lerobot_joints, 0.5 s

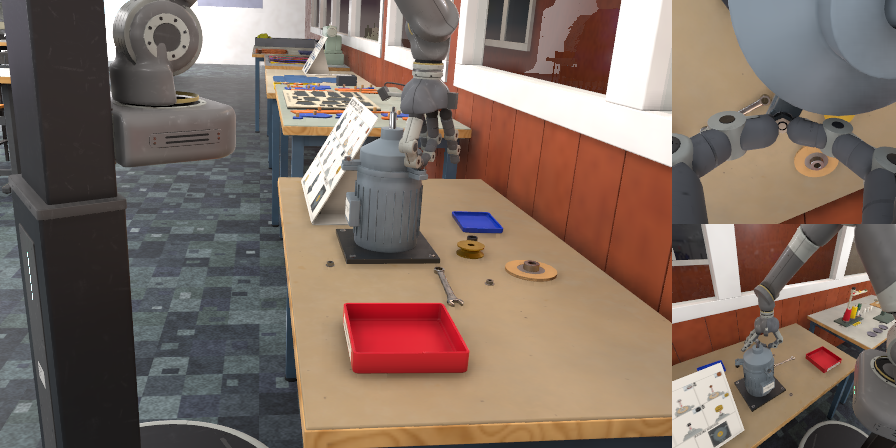R joints 7 31 -4 110 -9 46 -48, 566 -86 206, 0 0 -100, 92 40 0, 6, tips 0 -17 158, 30 113 167, 0 13 160, -30 111 168. Torso joints 763. Base. Camera -317 -1035 488, 55 77 -31, 82 -57 4
{"j1.pos": 6.6, "j2.pos": 30.8, "j3.pos": -3.8, "j4.pos": 109.6, "j5.pos": -8.8, "j6.pos": 46.1, "j7.pos": -47.6, "grip.pos": 4, "thumb_x.pos": 0.0, "thumb_y.pos": -16.5, "thumb_z.pos": 157.6, "index_x.pos": 30.3, "index_y.pos": 113.0, "index_z.pos": 166.8, "middle_x.pos": 0.0, "middle_y.pos": 12.6, "middle_z.pos": 160.2, "ring_x.pos": -30.3, "ring_y.pos": 111.3, "ring_z.pos": 167.5, "t1.pos": 762.6, "forward.pos": 0.0, "left.pos": 0.0, "turn_left.pos": 0.0}

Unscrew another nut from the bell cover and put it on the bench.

{"j1.pos": -3.7, "j2.pos": 31.9, "j3.pos": -16.6, "j4.pos": 109.6, "j5.pos": 1.3, "j6.pos": 47.0, "j7.pos": -8.2, "grip.pos": 0, "thumb_x.pos": 0.0, "thumb_y.pos": -13.3, "thumb_z.pos": 156.7, "index_x.pos": 30.3, "index_y.pos": 117.3, "index_z.pos": 163.3, "middle_x.pos": 0.0, "middle_y.pos": 7.2, "middle_z.pos": 157.8, "ring_x.pos": -30.3, "ring_y.pos": 115.2, "ring_z.pos": 164.7, "t1.pos": 762.6, "forward.pos": 0.0, "left.pos": 0.0, "turn_left.pos": 0.0}
